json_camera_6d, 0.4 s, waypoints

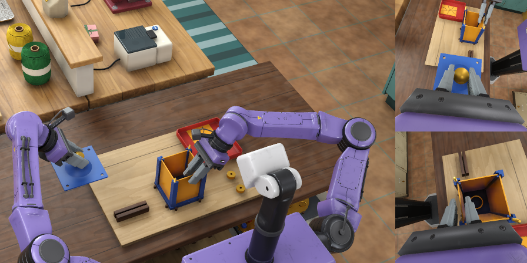R -17 128 1885, -59 72 36, -47 -67 58, 22. L -312 69 1740, 50 37 79, 44 67 -59, 33. Camera 1566, 10 -69 -71
{"right": {"position": [-0.017, 0.128, 1.885], "rotation": [-0.659, -0.168, -0.733, -0.470, -0.669, 0.576], "gripper": 0.022}, "left": {"position": [-0.312, 0.069, 1.740], "rotation": [0.750, -0.639, -0.172, 0.438, 0.674, -0.595], "gripper": 0.033}}

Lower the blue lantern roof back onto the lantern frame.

{"right": {"position": [0.073, 0.081, 1.883], "rotation": [-0.664, 0.138, -0.735, -0.621, -0.649, 0.439], "gripper": 0.042}, "left": {"position": [-0.214, 0.057, 1.775], "rotation": [0.750, -0.638, -0.173, 0.438, 0.675, -0.593], "gripper": 0.015}}
